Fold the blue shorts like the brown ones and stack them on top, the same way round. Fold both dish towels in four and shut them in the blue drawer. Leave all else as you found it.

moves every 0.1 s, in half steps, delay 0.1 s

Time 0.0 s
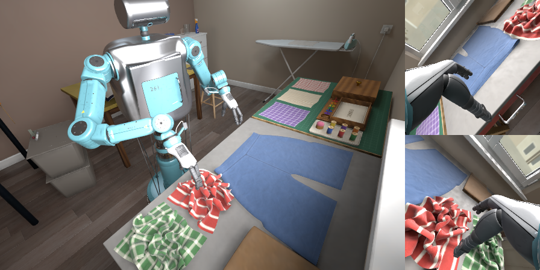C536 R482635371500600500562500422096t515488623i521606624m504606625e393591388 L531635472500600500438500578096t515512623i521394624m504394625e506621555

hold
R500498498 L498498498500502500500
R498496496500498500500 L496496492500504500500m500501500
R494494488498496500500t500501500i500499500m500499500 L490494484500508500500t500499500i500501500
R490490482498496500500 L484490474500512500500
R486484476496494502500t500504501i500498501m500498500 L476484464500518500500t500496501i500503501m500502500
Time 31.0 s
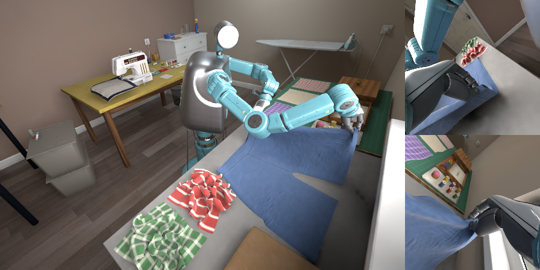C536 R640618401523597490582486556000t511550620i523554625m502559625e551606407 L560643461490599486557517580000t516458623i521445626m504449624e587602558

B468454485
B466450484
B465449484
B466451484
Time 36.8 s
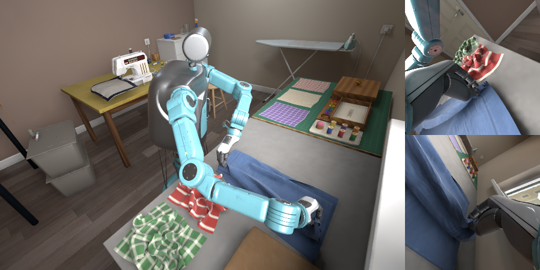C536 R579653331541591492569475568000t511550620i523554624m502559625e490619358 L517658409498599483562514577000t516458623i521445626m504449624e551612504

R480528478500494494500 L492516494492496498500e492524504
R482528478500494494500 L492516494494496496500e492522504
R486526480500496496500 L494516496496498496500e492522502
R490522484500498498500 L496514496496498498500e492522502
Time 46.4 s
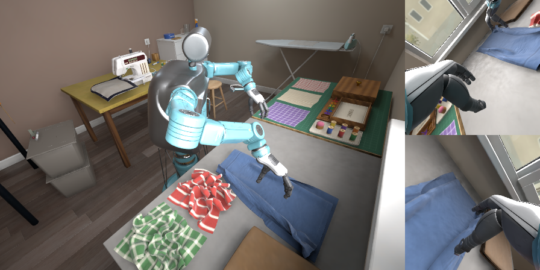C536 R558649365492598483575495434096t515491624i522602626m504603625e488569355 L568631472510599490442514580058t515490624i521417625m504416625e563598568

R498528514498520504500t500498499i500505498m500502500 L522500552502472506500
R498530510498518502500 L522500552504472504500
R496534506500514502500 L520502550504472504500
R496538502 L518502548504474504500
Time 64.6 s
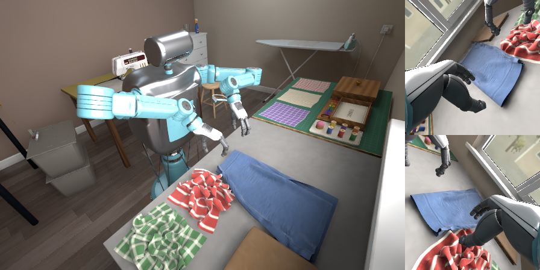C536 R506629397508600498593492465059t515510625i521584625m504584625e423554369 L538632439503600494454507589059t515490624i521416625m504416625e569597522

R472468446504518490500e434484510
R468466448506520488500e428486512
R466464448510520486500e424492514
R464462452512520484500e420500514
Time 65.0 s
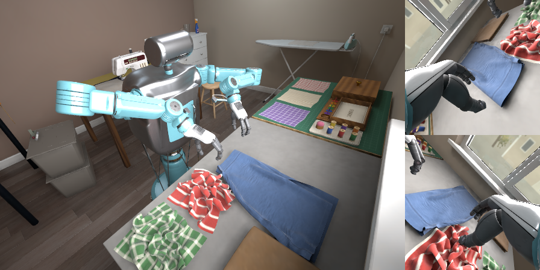C536 R500622386515599500587487453059t515510625i521584625m504584625e409551371 L538632438503600494454507589059t515490624i521416625m504416625e569597522

R464462458516520482500e420508516
R464462466518518478500e418520516
R468462472520516474500e418530516
R470464478522514472500e424538516
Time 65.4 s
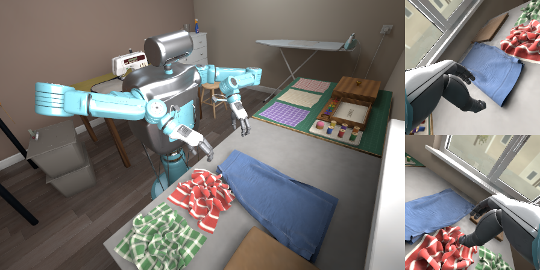C536 R493614377530595508577481439059t515510625i521584625m504584625e391553374 L538632438503600494454507589059t515490624i521416625m504416625e569597522

R474468482524514472500e430552512
R476476482524512474500e438568506
R478488480522512478500e450578502
R484502478518512482500e464586496
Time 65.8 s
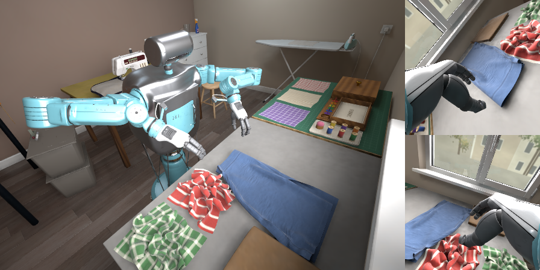C536 R488607373550585520566478428059t515510625i521584625m504584625e375564376 L538632439503600494454507589059t515490624i521416625m504416625e569597522

R490520480516510488500e482596490
R500534486514508496500e500600482
R510546498512502502500e518600478 Le500500498
R524552512510496508500e538596474
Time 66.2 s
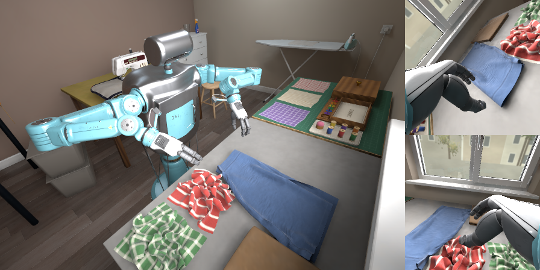C536 R487609370559576526559482421059t515510625i521584625m504584625e371584374 L538632439503600494454507589059t515490624i521416625m504416625e569596522

R538550528506490510500e556586472
R546546544502484514500e570572470
R550542556498480516500e580556470
R554536564492474516500e590542472
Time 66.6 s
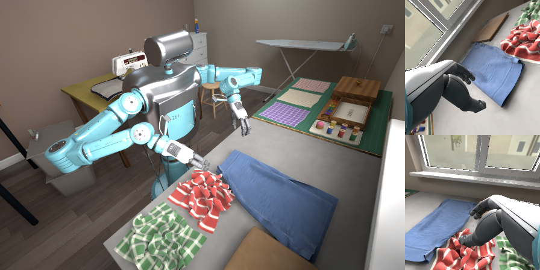C536 R493620376551579534565490425059t515510625i521584625m504584625e382602369 L538632438503600494454507589059t515490624i521416625m504416625e569596522

R554528568488472516500e594528476
R546524570484472518500e596514478
R540520568480472518500e596500482
R536516564478472518500e592490486
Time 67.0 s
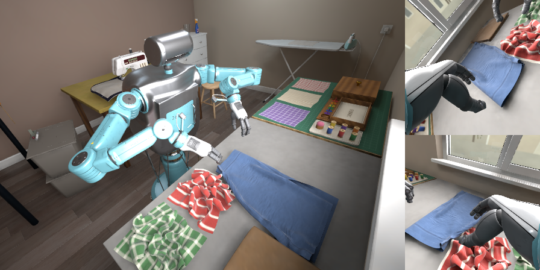C536 R504627390534587536579494440059t515510625i521584625m504584625e401609363 L538632439503600494454507589059t515490624i521416625m504416625e569596522

R528512558476472518500e586482492
R522512550474474516500e578476496
R516510540472478514500e570472500
R512508532474482514500e562472502
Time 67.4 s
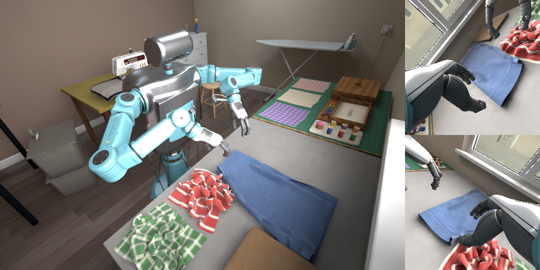C536 R509631402516596524591496458059t515510625i521584625m504584625e420605361 L538632439503600494454507589059t515490624i521416625m504416625e569596522

R508506526476484512500e554472504
R506506520478486510500e544474504
R506504514482490508500e534478504
R504500510486492506500e526482504
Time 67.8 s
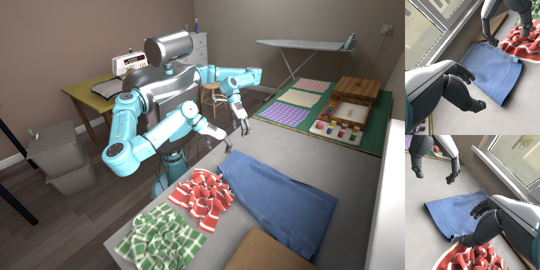C536 R511633407505600507595497470059t515510625i521584625m504584625e432600362 L538633439503600494454507589059t515490624i521416625m504416625e569597522

R502500506490494504500e516488502
R500502504
hold
hold
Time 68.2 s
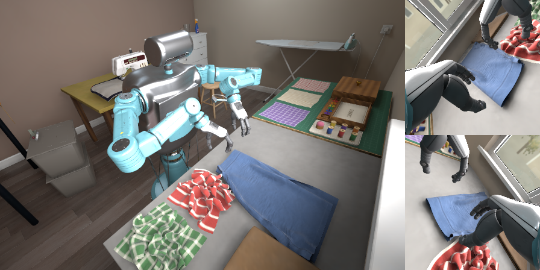C536 R511633408502600500597498474059t515510625i521584625m504584625e436597363 L538632438503600494454507589059t515490624i521416625m504416625e569597522

hold
R502506500 L498506498
R502512502500502500500 L496514496i500501500m500501500
R504524504500504500500 L494526494502498502500
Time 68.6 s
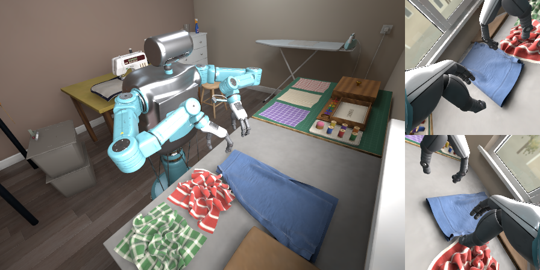C536 R511634408502600500597498474059t515510625i521584625m504584625e436597363 L538633438503600494454507589059t515490624i521416625m504416625e569597522

R506538504500504500500t500501500 L490538490504498502500t500499500
R506550504500506500500i500499500m500499500 L488550488504496502500
R506556504500506500500i500499500m499500500 L488556488504496502500
R504558506500508500500t500505500i500497500m500498500 L490560492504496502500i500501500m500501500
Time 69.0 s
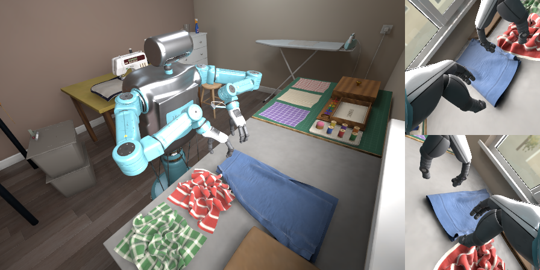C536 R512642409502600500595498470059t515510625i521584625m504584625e437602364 L536642436502600496452504588058t515490624i521416625m504416625e568601519

R504560504500508500500t500501500i500499500m500499500 L492560494
R502560502t500505500i500496500m500498500e500528508 L496560496502498502500t500495500i500503500m500502500
R502560500500502500500t500498500i501500500m500499500e498524506 L500560498502498502500t500499500i500501500m500501500
R500554500500502500500i500501500 L500554500
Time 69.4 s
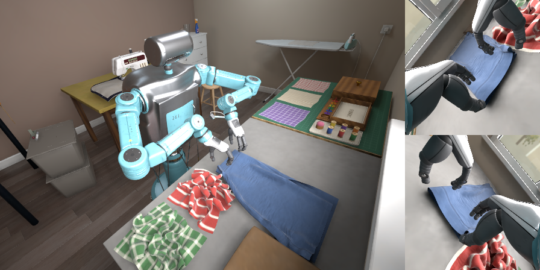C536 R513655410501600500594499466053t515514625i521581625m504582625e438609366 L534655435500600499450501587055t515488624i521418625m504418626e566609516

R500546502i500501500 L500546500e494518502
R500530500t500499500 L498532500
R500520500 L500520500
hold
